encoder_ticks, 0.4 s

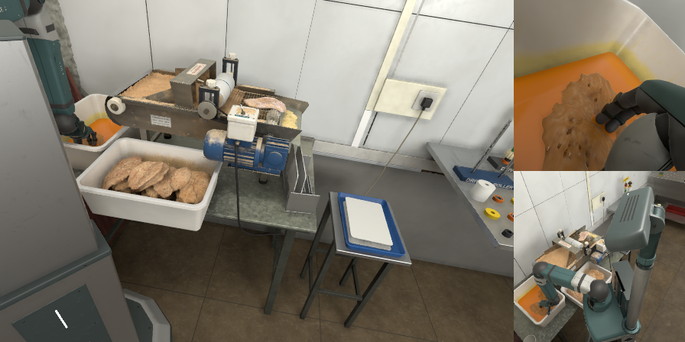R joints 35 78 105 -45 4, 471 -267 782, 10 -2 -100, 79 -61 9, 78, tips 15 0 124, 21 93 125, 4 93 125. Torso joints 815. Base. Camera -619 -56 1465, 53 -60 -60, -68 -72 12
2446,2933,3246,1535,2091,78,15,0,124,21,93,125,4,93,125,815,0,0,2048

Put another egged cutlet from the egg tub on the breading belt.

2445,2938,3228,1556,2090,64,15,11,124,21,84,125,5,87,125,815,0,0,2048
